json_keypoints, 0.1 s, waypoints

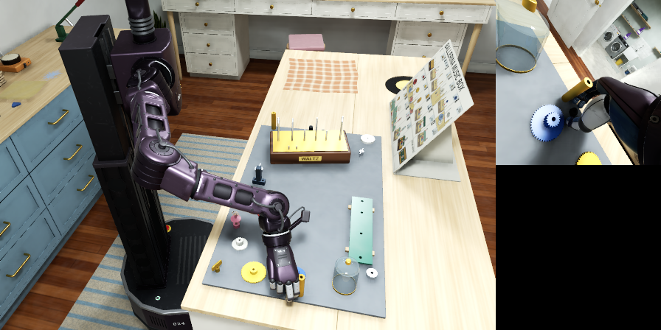R 391 -611 901, 0 0 -100, 14 -99 0, 25, tips 13 20 105, 20 58 106, 5 58 105, -8 34 56, -18 33 49. Base. Camera 302 -1131 1704, 2 77 -64, 100 -6 -5
{"arm": {"points": [390.9, -611.9, 1021.0, 387.8, -589.0, 901.1, 394.0, -633.9, 901.0], "thumb": [12.8, 20.4, 104.7], "index": [19.8, 58.2, 105.5], "middle": [5.2, 58.4, 105.5], "ring": [-8.4, 33.8, 55.5], "little": [-18.2, 33.1, 49.5]}, "base": [0.0, 0.0, 0.000]}

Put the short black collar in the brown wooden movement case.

{"arm": {"points": [390.9, -612.1, 1021.2, 388.6, -595.6, 901.3, 393.0, -627.6, 901.2], "thumb": [12.9, 27.3, 104.8], "index": [19.8, 52.2, 105.5], "middle": [5.2, 51.6, 105.5], "ring": [-8.4, 33.9, 56.2], "little": [-18.1, 33.0, 49.5]}, "base": [-0.2, 0.0, 0.000]}
